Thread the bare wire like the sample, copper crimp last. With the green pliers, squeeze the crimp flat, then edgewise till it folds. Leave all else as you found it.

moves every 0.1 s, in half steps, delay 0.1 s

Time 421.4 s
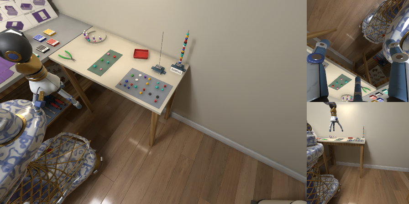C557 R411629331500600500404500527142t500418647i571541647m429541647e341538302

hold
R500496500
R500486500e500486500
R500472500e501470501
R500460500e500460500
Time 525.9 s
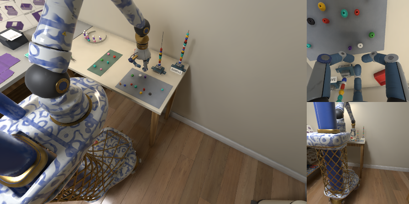C557 R490662412500600499469501595020t500482632i516509632m484509632e452535382

R489528497501510499500
R496510499
R499502499
R500500500501500501500
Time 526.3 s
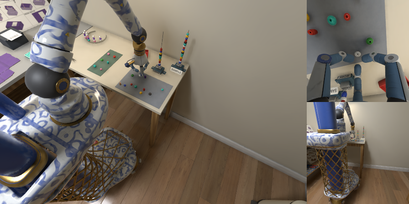C557 R488667411501600500475500597020t500482632i516509632m484509632e452536384

hold
hold
R499508499
R499520496
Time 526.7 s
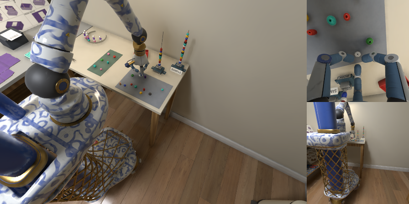C557 R487667411500600500475500597020t500482632i516509632m484509632e453537384

R500526497
R500526500
R500520500
R499516499
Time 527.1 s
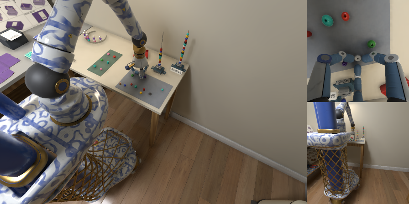C557 R487673411500600500475500597020t500482632i516509632m484509632e455540385

hold
R500502500
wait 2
Rt500502500i498499500m502499500
Rt500505500i496498500m504498500
R500502500
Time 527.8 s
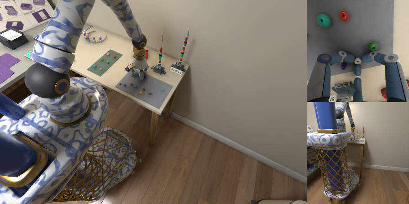C557 R487674411500600500475500597020t500482632i516509632m484509632e456541386

Rt500504500i496498500m504498500
Rt500499500i499499500m501500500
Rt500500499i499499499m502499499
hold
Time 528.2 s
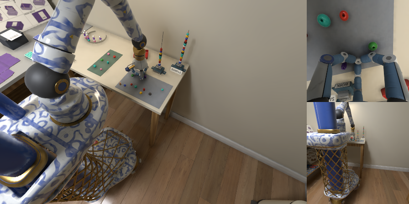C557 R487674411500600501475499597014t500485632i513508632m487507633e456541386

hold
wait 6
R500500500
R500496500
R500478500
